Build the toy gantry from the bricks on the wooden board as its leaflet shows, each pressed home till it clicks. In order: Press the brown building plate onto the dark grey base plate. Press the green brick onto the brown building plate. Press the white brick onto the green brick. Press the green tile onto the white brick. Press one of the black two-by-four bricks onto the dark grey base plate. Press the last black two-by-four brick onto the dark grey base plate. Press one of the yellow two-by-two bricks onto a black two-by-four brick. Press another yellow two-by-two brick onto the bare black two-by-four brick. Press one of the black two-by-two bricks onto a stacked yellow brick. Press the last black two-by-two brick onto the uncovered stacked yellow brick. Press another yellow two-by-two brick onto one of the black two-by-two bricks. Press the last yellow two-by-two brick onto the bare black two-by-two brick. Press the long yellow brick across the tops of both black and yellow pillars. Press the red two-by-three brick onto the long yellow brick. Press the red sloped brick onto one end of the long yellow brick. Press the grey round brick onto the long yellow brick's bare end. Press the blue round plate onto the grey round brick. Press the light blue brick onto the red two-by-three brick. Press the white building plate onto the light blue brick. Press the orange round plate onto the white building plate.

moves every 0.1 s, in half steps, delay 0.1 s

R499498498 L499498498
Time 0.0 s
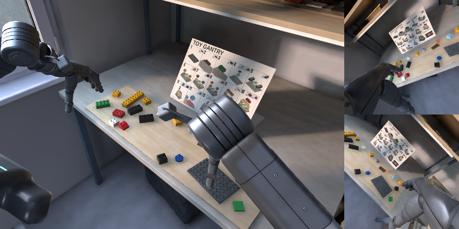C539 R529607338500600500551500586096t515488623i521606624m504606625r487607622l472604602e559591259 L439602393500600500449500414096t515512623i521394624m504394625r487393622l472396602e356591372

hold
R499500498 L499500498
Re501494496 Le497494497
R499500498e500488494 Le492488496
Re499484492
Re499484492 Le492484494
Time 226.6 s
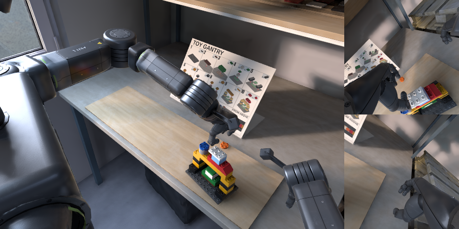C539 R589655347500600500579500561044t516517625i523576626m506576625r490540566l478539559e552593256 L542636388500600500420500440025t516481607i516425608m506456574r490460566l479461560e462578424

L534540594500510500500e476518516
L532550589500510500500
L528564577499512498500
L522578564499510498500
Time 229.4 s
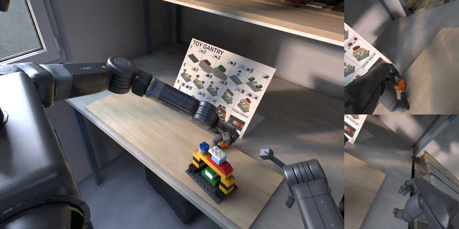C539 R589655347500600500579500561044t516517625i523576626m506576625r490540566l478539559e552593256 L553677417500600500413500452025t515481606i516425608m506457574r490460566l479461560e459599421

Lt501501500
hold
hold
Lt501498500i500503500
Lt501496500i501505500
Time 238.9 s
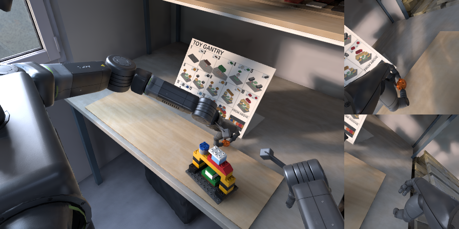C539 R589655347500600500579500561044t516517625i523576626m506576625r490540566l478539559e552593256 L553673417500600500411500455016t517474606i517431607m506456569r490459561l479460555e458599422

L487432473500506500500
L482424458500510500500e490458520
L477416442500514500500e488450521
L471412432501518502500
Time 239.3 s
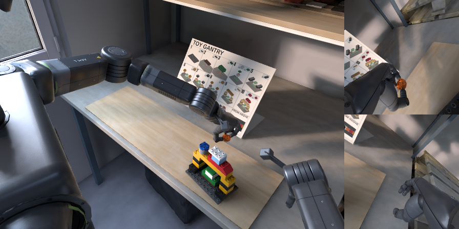C539 R589656347500600500579500561044t516517625i523576626m506576625r490540566l478539559e552593256 L550659410501600500409501460016t517474606i517430607m506456569r490459561l479460555e455593426

L466416425499520503500
L465418419498520501500
L465420415498520501500
L465424413500520500500
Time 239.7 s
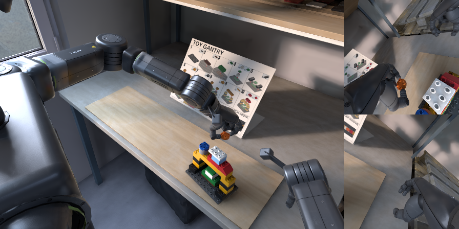C539 R589655347500600500579500561044t516517625i523576626m506576625r490540566l478539559e552593256 L543641392501600500404500474016t517474606i517430607m506456569r490459561l479460555e453582430

L464432411501520502500e515464493
L466462418501516502500e518474490
L471496432498512501500
L482524460498508501500
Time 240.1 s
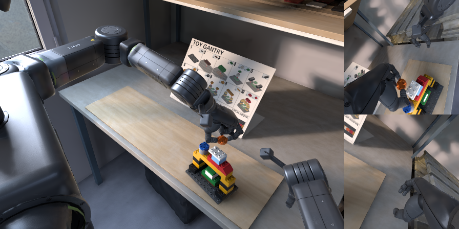C539 R589655347500600500579500561044t516517625i523576626m506576625r490540566l478539559e552593256 L538632378500600501401500484016t517474606i517430607m506456569r490459561l479460555e455577429

L492528484
L497520499
hold
hold
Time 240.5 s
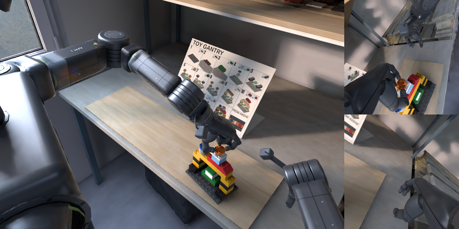C539 R589656347500600500579500561044t516517625i523576626m506576625r490540566l478539559e552593256 L536637374500600500401500487016t517474606i517430607m506456569r490459561l479460555e457580428

hold
L498502501499496504500
L501508502499494509500
L503508501
L500506500
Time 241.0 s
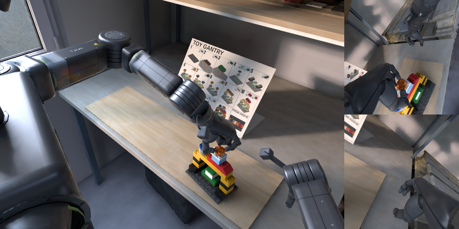C539 R589655347500600500579500561044t516517625i523576626m506576625r490540566l478539559e552593256 L537638374497600500401497484016t517474606i517430607m506456569r490459561l479460555e458580427

L498506501
L496506501
hold
hold
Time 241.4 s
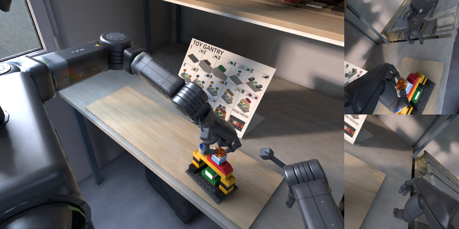C539 R589655347500600500579500561044t516517625i523576626m506576625r490540566l478539559e552593256 L537640374496600499401496484015t517474606i517431607m506456569r490459561l479460555e458581426

hold
Lt500499500i500501500
Lt500500501i500500501
Lt500501500i500499500
Lt500502500i500498500
L498494501t500502500
L497486499t500502500
L497480499t500502500m500500502r500500501l500500501
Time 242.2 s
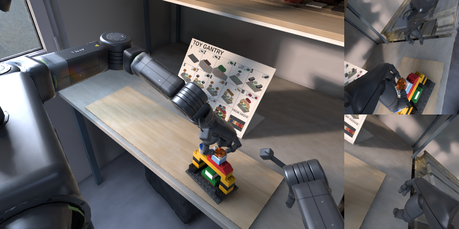C539 R589656347500600500579500561044t516517625i523576626m506576625r490540566l478539559e552593256 L537640374496600499401496484018t517476606i517429608m506456569r490459561l479460555e458581426

L496478499m500500503r500500502l500501502
L496484501m500500504r500501503l500501503
Lm500500503r500500502
Lm500500502r500500502
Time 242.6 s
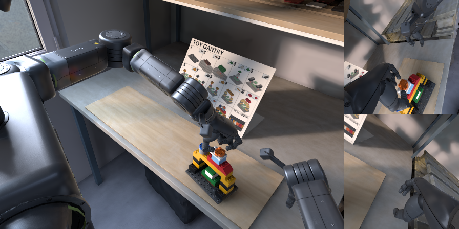C539 R589655347500600500579500561044t516517625i523576626m506576625r490540566l478539559e552593256 L537636374496600499401496484020t517478606i517428608m506457572r490460563l478461557e458580427

Lr500500502l501500501
Lm500500501
L498498501t500495500i500505500
L498498501501500497500t500489500i501511500
L498498501501500496500t500489500i501512500
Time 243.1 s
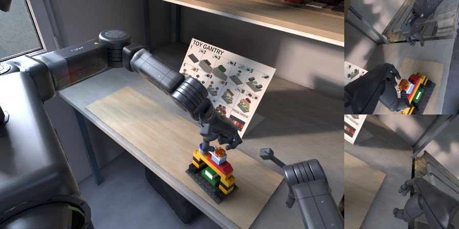C539 R589656347500600500579500561044t516517625i523576626m506576625r490540566l478539559e552593256 L537636374496600499401496484017t517475606i517431608m506457574r490460566l479461559e458580427

L498498501501500496500i501507500
L499498503501500496500t501496500i501505500
L499498503501500496500t500496500
L498500501t500505499i500504499
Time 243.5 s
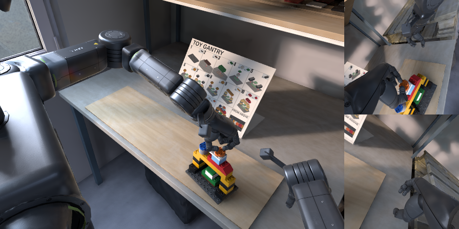C539 R589656347500600500579500561044t516517625i523576626m506576625r490540566l478539559e552593256 L537636374499600500401499484001t518465607i518441608m506457574r490460566l479461559e457580427

L498504501t500503500i500501500
L498508501t500499500
L498510501t501495498i501504498m500500499r500500499l500500499
L496510499t501491496i501508496m500500497r500500497l500500497
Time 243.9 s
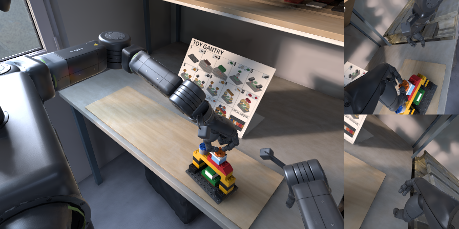C539 R589655347500600500579500561044t516517625i523576626m506576625r490540566l478539559e552593256 L537637374500600500401500484001t517466606i519443607m506457574r490460566l479461559e457581427

L496514499t501489494i502511494e500502500
L496514499t501492497i501507497m500500497r500500497
L496514499t500495499i500503500m500500497r500500497l501499498
L494518500t500497500i500501501m500500497l501499498
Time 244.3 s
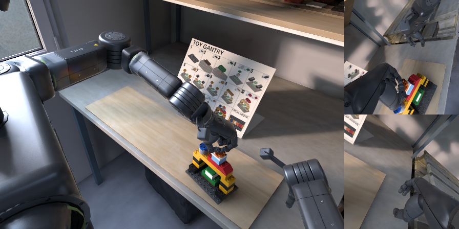C539 R589655347500600500579500561044t516517625i523576626m506576625r490540566l478539559e552593256 L537638374501600500401501484000t518460603i520449604m507457570r490460562l479461556e457581427

L496522499t500499501i500499502m500500497r500500497l501499498
L496526499t499503503i498493504m500500505r500499504l500501505
L500500500500500500500i498491505
L500498500i498490506
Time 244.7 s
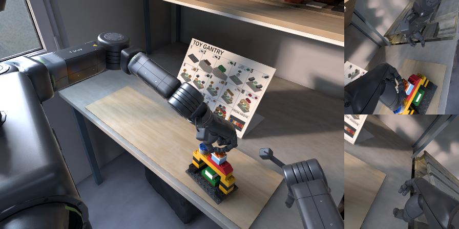C539 R589655347500600500579500561044t516517625i523576626m506576625r490540566l478539559e552593256 L537638374502600500401502484000t518461604i519447605m507457572r490459564l479461558e457582427

Lt500503503i498491506r500500502l500500501
hold
hold
Lt500502501i498494503
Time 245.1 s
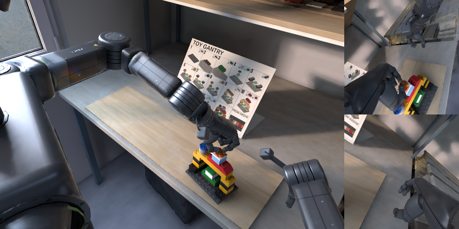C539 R589656347500600500579500561044t516517625i523576626m506576625r490540566l478539559e552593256 L538638374502600500401502484000t517463606i518442608m507457574r490459566l479461560e457581427

L496494501t500509501i498488503
L495484504t500516501i497481502
L482470516t499517500i497476499
L464460531t498517503i498483500
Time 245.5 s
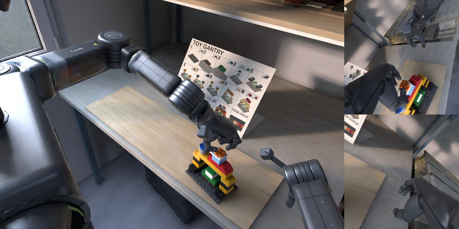C539 R589656347500600500579500561044t516517625i523576626m506576625r490540566l478539559e552593256 L537636375501600500401501484017t517474607i516427610m507457574r490459566l479461560e457581427

L444458548t497514508i499491506
L431460559501500502500t499509508i500498508e422474543
L425462567t499504505i500501505e414470539
L427466566e408474535
